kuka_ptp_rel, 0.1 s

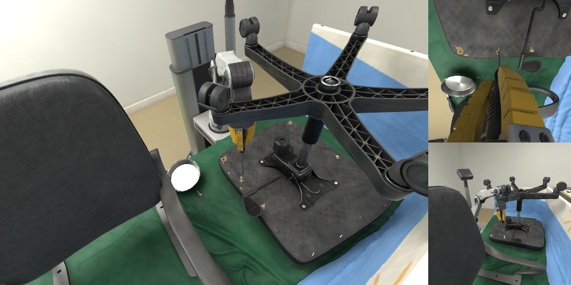R joints 24 26 47 100 -128, 473 -188 1013, 11 -5 -99, 97 24 10, 16. Torso joints 262. Camera 837 -494 1549, -59 33 -74, 56 82 -9

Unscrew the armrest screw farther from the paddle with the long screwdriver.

PTP_REL {A1 -0.04, A2 -0.12, A3 0.24, A4 -0.19, A5 12.06}
GRIP(4.3)
